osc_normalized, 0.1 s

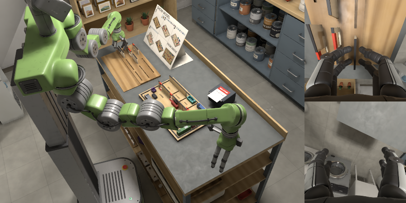R 624 -464 299, 0 0 -100, 76 64 0, 126, tips 18 -74 147, 18 74 147, -18 74 147, -18 -74 147. L 314 717 75, 0 0 -100, -97 -26 0, 16, tips 18 16 146, 18 -16 146, -18 -16 146, -18 16 147. Base. Camera 281 -1066 1353, 8 68 -73, 97 -22 -10

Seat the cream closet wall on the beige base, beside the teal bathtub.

[0.000, 0.000, 0.000, 0.000, 0.000, 0.000, -1.00, 0.000, 0.000, 0.000, 0.000, 0.000, 0.000, 0.000, 0.000, 0.000, 0.000, 0.000, 0.000, 0.001, -0.001, -0.022, 0.000, 0.000, 0.000, 0.74, 0.000, 0.000, 0.000, 0.000, 0.000, 0.000, 0.000, 0.000, 0.000, 0.000, 0.000, 0.000, 0.000, 0.000, 0.000]
